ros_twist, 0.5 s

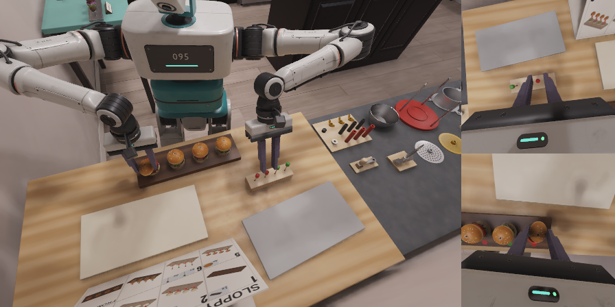R 399 -132 86, 1 0 -100, 19 -98 0, 46. L 434 268 121, 42 11 -90, 27 -96 0, 29. Base. Camera 774 89 736, -54 8 -84, 7 100 5

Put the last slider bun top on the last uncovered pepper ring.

right_twist: {linear: {x: -0.039, y: 0.006, z: -0.002}, angular: {x: 0.00, y: 0.00, z: 0.00}}
right_gripper: {position: 0.044}
left_twist: {linear: {x: 0.000, y: 0.000, z: 0.000}, angular: {x: 0.00, y: 0.00, z: 0.00}}
left_gripper: {position: 0.029}
cmd_vel: {linear: {x: 0.000, y: 0.000}, angular: {z: 0.000}}
